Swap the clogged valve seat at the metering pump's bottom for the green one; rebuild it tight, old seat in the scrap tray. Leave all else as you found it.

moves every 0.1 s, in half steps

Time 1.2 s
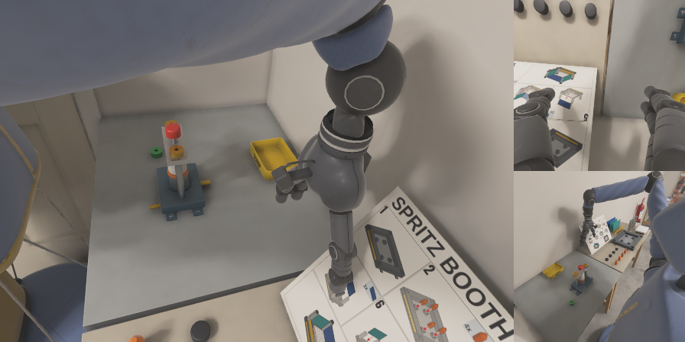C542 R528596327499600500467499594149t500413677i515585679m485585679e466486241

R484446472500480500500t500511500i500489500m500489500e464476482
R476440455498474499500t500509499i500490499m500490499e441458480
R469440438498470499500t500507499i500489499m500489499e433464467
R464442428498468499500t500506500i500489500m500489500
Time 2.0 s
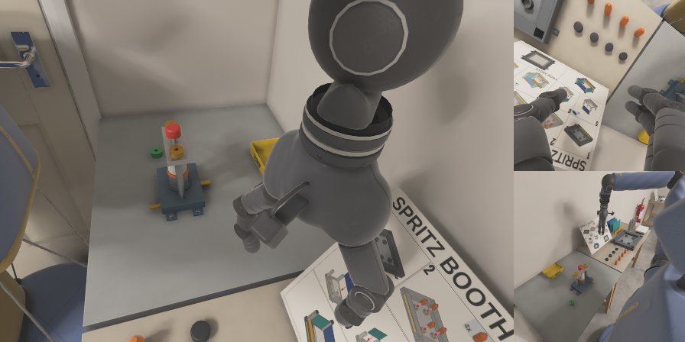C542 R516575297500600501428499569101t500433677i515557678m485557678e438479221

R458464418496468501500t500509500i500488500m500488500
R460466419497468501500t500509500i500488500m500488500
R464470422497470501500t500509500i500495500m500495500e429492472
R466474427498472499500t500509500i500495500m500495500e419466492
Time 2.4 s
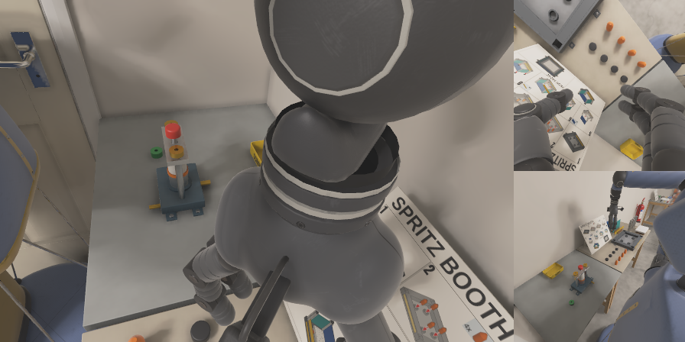C542 R508569279500600501414499551079t500444677i515545678m485545678e423480211

R469478438496476499500t500509500e424460504
R472482447496480501500t500506500i500499500m500499500e439466508
R481492461497486501500t500509499i500492499m500492499e456476507
R485496472498490499500t500502500i500499500m500499500e469482505
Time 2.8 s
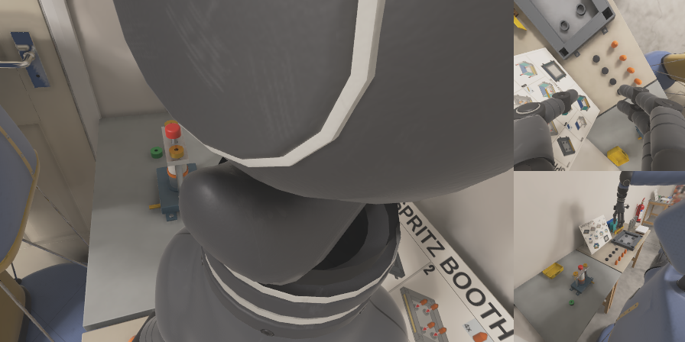C542 R504566268500600501408500538065t500453676i515541678m485541678e409473212

R492498485t500503500i500498500m500498500e485492502
R495498496t500502500i500502500m500502500
hold
hold
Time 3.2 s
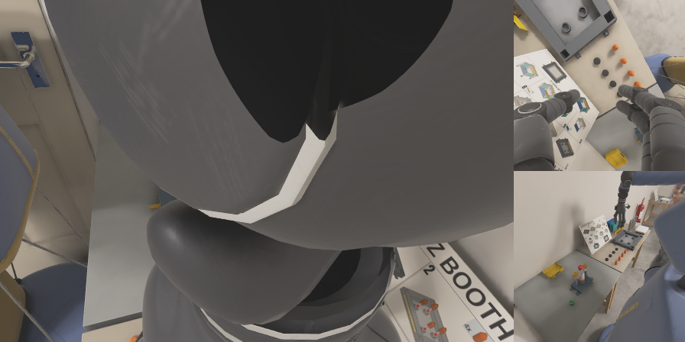C542 R503567267500600500407500537064t500456676i515542678m485542678e406472213

Ri500501500m500501500
hold
R495494503
R495492503
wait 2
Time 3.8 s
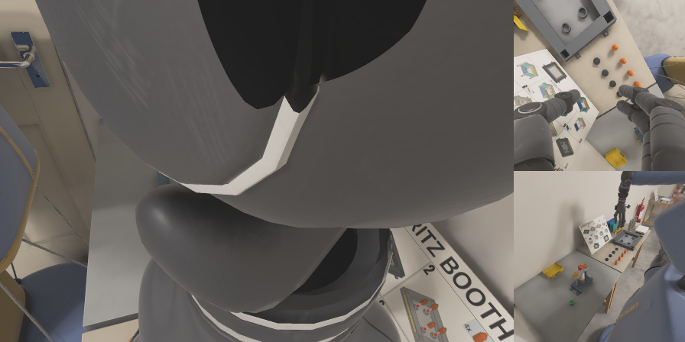C542 R503566267501600500407501537064t500456676i515542678m485542678e406471213

hold
B496500500
B487500500
B474500500
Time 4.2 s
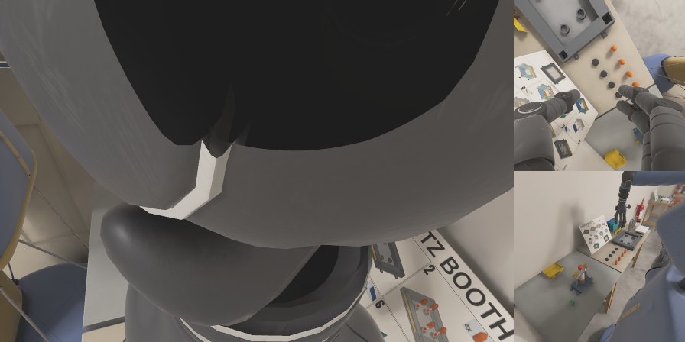C542 R500566266500600500407500537064t500456676i515542678m485542678e403471212

B462500499
B452500499
B444500499
B439500499
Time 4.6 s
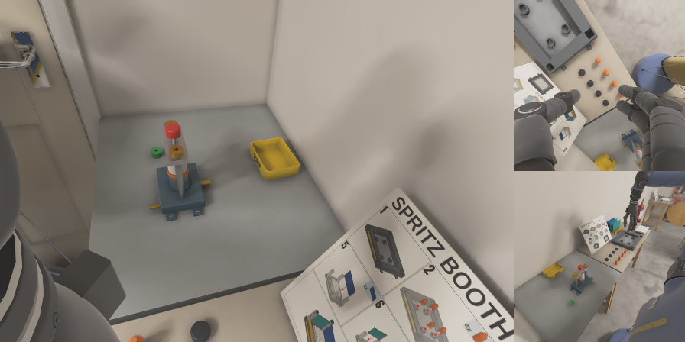C542 R477566259501600500407501537064t500456676i515542678m485542678e383471205

B438500499
B440500499
B445500499
B452500499
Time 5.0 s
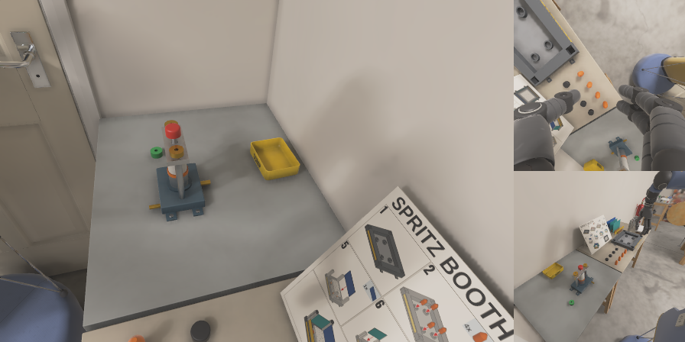C542 R453566251501600500407501537064t500456676i515542678m485542678e359471198

B462500499
B474500500
B487500500
R503500505 B497500504
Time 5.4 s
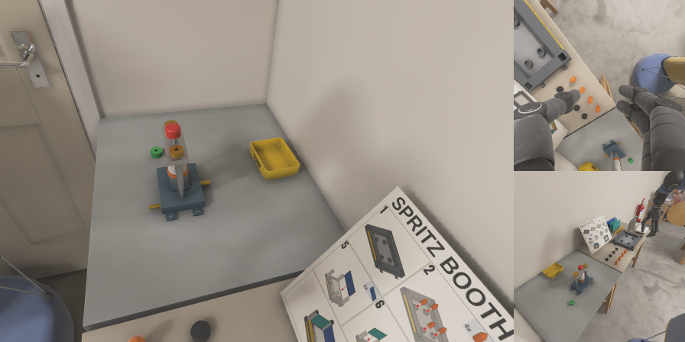C542 R444566248501600500407501537064t500456676i515542678m485542678e348471194

B500500513
B500500525
B501500538
B501500549
